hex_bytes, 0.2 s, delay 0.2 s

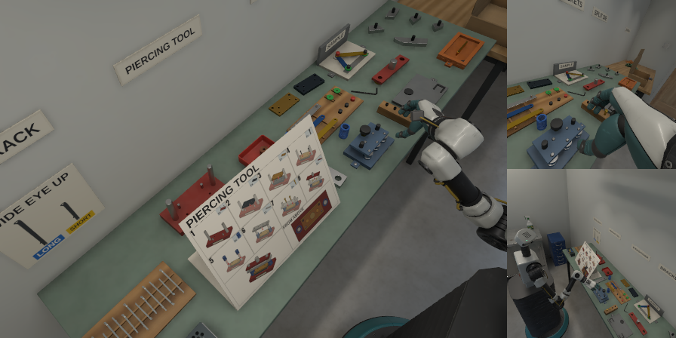R 403 752 685, -33 87 37, 33 -26 91, 57, tips 15 11 125, 24 82 125, 6 83 126, -10 40 66, -21 39 60. Base. Camera 917, -2 82 58, 100 2 0

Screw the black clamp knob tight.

7B37F67467768A5856695800800800800800800800800800800800800800800800800800800
